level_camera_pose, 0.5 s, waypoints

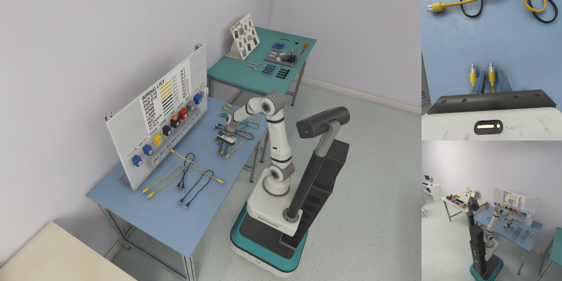R 72 1234 1083, -28 88 -37, -79 0 62, 27. Base. Camera 1254, 0 72 69, 100 0 0
R518809521472588463421500562027 B500500500

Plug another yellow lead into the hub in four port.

R518809521471588463421500562027
